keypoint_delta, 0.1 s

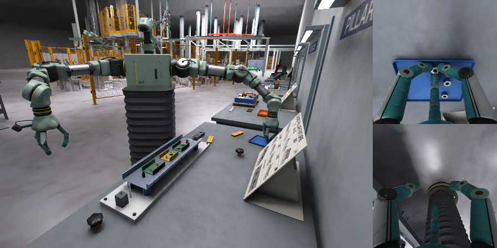R -581 356 704, 0 100 0, -30 0 95, 69, tips 0 -42 147, 37 21 147, -37 21 146. L 540 474 1079, 0 100 -1, 98 -1 -21, 12, tips 0 15 146, 12 -7 146, -11 -7 146. Base. Camera 492, 0 33 94, 100 -1 0

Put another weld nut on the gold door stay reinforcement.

R500500500502500496499500504t500500500i500500500m500500500 L500483499487501503511501498t500491496i489506494m510507494 B500500500
